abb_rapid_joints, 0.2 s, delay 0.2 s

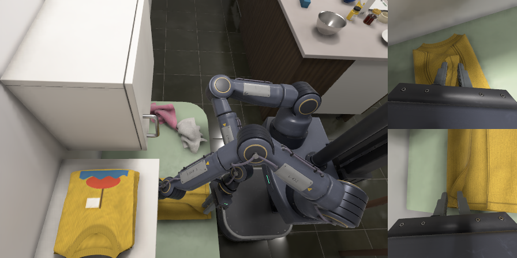R joints 1 85 50 107 -135 59 125, 439 157 846, 50 40 -77, 9 -90 -42, 20. L joints -31 80 -48 73 -59 -19 68, 730 89 851, 72 -14 -68, -34 -93 -17, 22. Torso joints 551. Base. Camera 574 325 1735, -10 -51 -85, -100 4 9
T_ROB_R: MoveAbsJ [1.1,85.3,50.2,107.1,-134.7,59.0,125.1], vmax, fine, tool0;
T_ROB_R: g_MoveTo 20.4;
T_ROB_L: MoveAbsJ [-30.9,79.8,-48.5,73.1,-58.8,-18.9,68.0], vmax, fine, tool0;
T_ROB_L: g_MoveTo 21.8;
Set_torso [550.9];
Set_base [0.0,0.0,0.0];

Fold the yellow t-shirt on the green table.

T_ROB_R: MoveAbsJ [-9.1,83.7,49.7,100.1,-120.9,65.0,115.0], vmax, fine, tool0;
T_ROB_R: g_MoveTo 9.5;
T_ROB_L: MoveAbsJ [-27.1,75.8,-47.2,75.0,-65.0,-21.9,73.2], vmax, fine, tool0;
T_ROB_L: g_MoveTo 9.8;
